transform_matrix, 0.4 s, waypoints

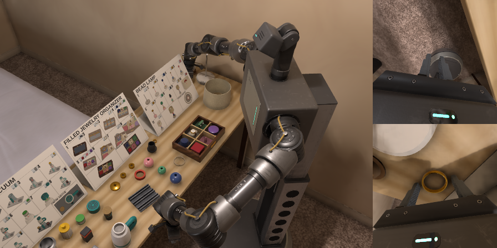R 329 -788 15, 9 2 -100, -11 99 0, 79. L 456 303 52, 0 0 -100, 8 -100 0, 20. Base. Camera 459 976 1410, -5 -70 -71, -100 7 1
right matrix: -0.989 -0.114 0.094 0.329 -0.113 0.993 0.015 -0.788 -0.095 0.004 -0.995 0.015; gripper: 0.079
left matrix: 0.997 0.077 -0.001 0.456 0.077 -0.997 -0.001 0.303 -0.001 0.001 -1.000 0.052; gripper: 0.020
base: 0.000 0.000 0.000

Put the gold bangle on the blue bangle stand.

right matrix: -0.989 -0.114 0.094 0.328 -0.113 0.993 0.015 -0.788 -0.095 0.004 -0.995 0.015; gripper: 0.055
left matrix: 0.997 0.077 0.000 0.456 0.077 -0.997 -0.002 0.302 0.000 0.002 -1.000 0.052
